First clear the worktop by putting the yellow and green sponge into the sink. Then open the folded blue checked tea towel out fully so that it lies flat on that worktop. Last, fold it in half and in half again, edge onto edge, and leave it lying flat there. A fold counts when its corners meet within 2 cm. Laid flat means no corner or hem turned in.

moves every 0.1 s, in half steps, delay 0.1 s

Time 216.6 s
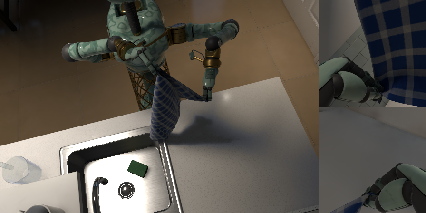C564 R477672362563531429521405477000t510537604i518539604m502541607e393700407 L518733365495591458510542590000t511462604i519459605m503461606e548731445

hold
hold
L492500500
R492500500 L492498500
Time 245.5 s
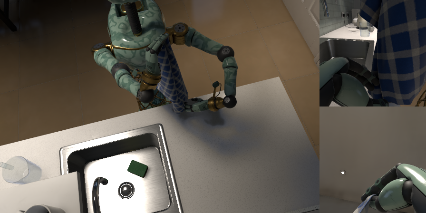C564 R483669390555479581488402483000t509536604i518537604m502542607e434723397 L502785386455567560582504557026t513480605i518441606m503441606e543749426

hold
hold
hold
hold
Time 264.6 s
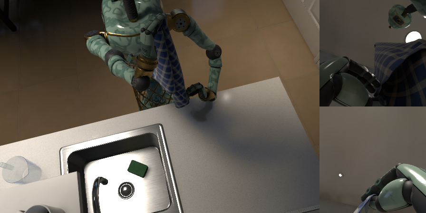C564 R483647390555479581488402483000t509536604i518537604m502542607e434701397 L499764387420464451470593481014t513474605i518447605m504447605e532766441

Lt500494500i500506500m500506500
Lt500494500i500506500m500506500
Lt500494500i500506500m500506500
Lt500494499i500506499m500506499
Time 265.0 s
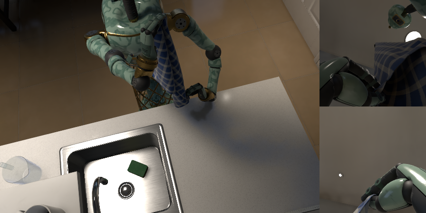C564 R483647390555479581488402483000t509536604i518537604m502542607e434701397 L499764387420464451470593481001t513468605i518453606m504454606e532766441

Lt500493499i500507498m500506499
Li500504499m500502499
Lt501484494i499511496m500505497
Lt503473488i498518492m501509495
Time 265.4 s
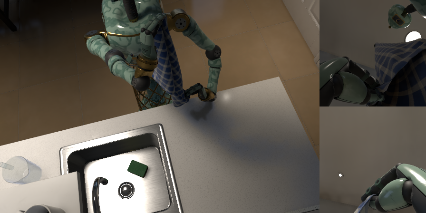C564 R483647390555479581488402483000t509536604i518537604m502542607e434701397 L499764387420464451470593481000t513467606i518455606m504457606e532766441

Lt504467482i497523488m501512493
hold
hold
Lm501511494
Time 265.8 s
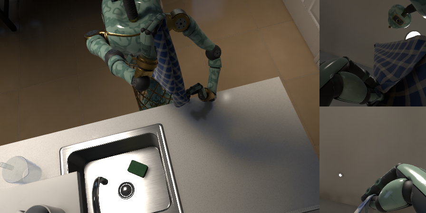C564 R483647390555479581488402483000t509536604i518537604m502542607e434701397 L499764387420464451470593481000t512465605i518455606m503458606e532766441

Li497523489
hold
Lt504469483
hold
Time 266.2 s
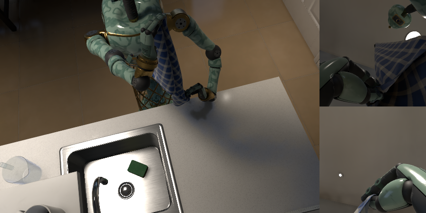C564 R483647390555479581488402483000t509536604i518537604m502542607e434701397 L499764387420464451470593481000t512464605i518456606m505457606e532766441

hold
hold
hold
hold
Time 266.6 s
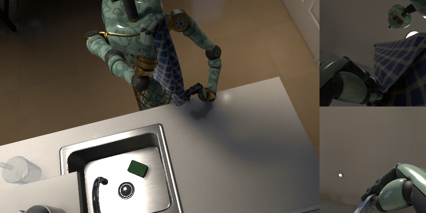C564 R483647390555479581488402483000t509536604i518537604m502542607e434701397 L499764387420464451470593481000t512464605i519456606m505457606e532766441

hold
hold
hold
hold
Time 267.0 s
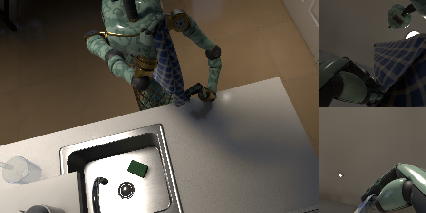C564 R483647390555479581488402483000t509536604i518537604m502542607e434701397 L499764387420464451470593481000t512464605i519456606m505457606e532766441

hold
hold
hold
hold
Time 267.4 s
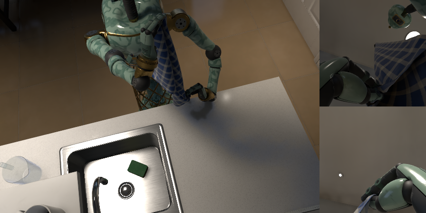C564 R483647390555479581488402483000t509536604i518537604m502542607e434701397 L499764387420464451470593481000t512464605i519456606m505457606e532766441

hold
hold
hold
hold
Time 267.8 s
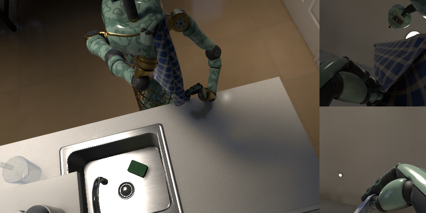C564 R483647390555479581488402483000t509536604i518537604m502542607e434701397 L499764387420464451470593481000t512464605i519456606m505457606e532766441

hold
hold
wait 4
R484502502499506502500e465498476 L513492503503496497500
R474504497498512507500e427494457 L529486501507494494500
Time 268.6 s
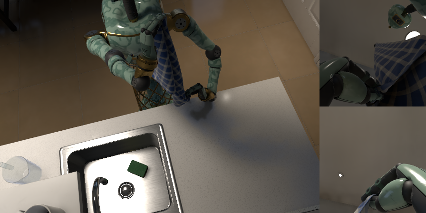C564 R483647390555480581489402483000t509536604i518537604m502542607e434701397 L500764387420464451470593481000t512464605i518456606m505457606e532766441

R463508491494516510500i497484491 L537480500508492492500
R460512488495518512500 L543474499510492491500
R463512485494520516500 L554470500512490491500
R462514483493524519500 L562464500514488490500
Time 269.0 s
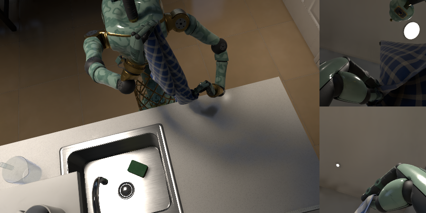C564 R477649385567487573495401487000t509536604i518538604m502542607e416700389 L510759386421474444477596487000t512464605i519456606m505457606e539761445

R463518479493526519500 L564458500515488488500
R460522475493528519500 L565454497517486487500
R459526471493530519500 L567448495517486487500
R459528470491532521500 L567442495517486485500
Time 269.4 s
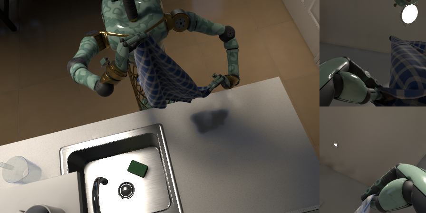C564 R470653379582502558507401493000t509537604i518538604m502542607e401698388 L525751384426489434488599498000t512464605i519456606m505457606e547749452

R461530469491532521500 L567440495519484485500
R465532470491534521500 L567438495519482485500
R469536471490534523500 L566434493519482485500
R472538472490534523500 L564430491519484485500
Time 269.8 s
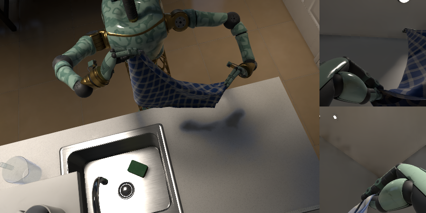C564 R463661370592519535522402495000t509537604i518539604m502542607e387697392 L541738382434508425499599511000t512464605i519456606m505457606e551735459

R476540471492534523500 L560426492521484484500
R480544470492534523500 L554426492521484484500
R484546471492534523500 L549426491519484485500
R488546472492532523500 L545426490517484485500
